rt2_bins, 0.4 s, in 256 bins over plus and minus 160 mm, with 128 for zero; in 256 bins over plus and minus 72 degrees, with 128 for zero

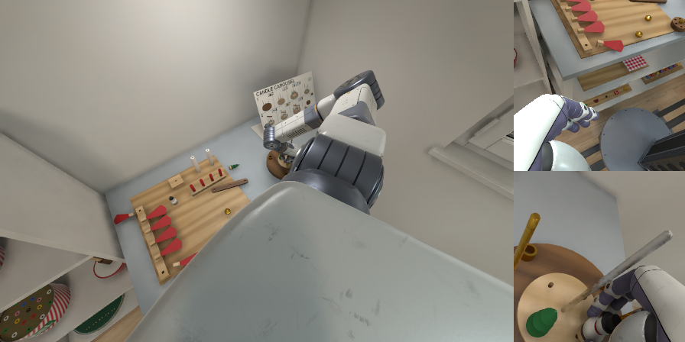R 243 -613 841, -2 -2 -100, -66 -75 2, 19, tips 14 29 124, 23 64 125, 6 63 125, -10 42 59, -22 40 54. L 151 333 1006, -57 -37 -74, -79 49 37, 96, tips 15 12 123, 21 -106 124, 4 -106 125, -13 -107 122, -28 -104 102. Base. Head -58 55. Camera 88 -61 1521, 30 -49 -82, -85 -53 0

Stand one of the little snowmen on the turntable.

0 130 129 121 129 119 128 243 128 128 128 128 128 128 128 128 128 128 128 128 128 128 128 128 128 128 128 128 128 0 128 128 128 128 128 128 128 128 128 128 128 128 128 128 128 128 128 128 128 128
